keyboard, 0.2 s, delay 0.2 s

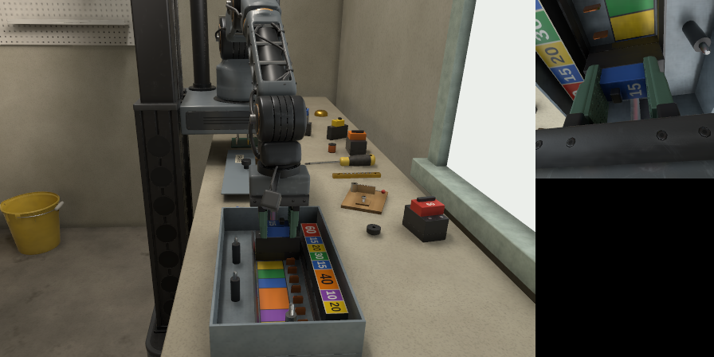R 21 337 632, 0 100 0, -100 0 -6, 37. Base. Camera 404, 0 37 93, 100 -1 0

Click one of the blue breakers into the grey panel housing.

> z14
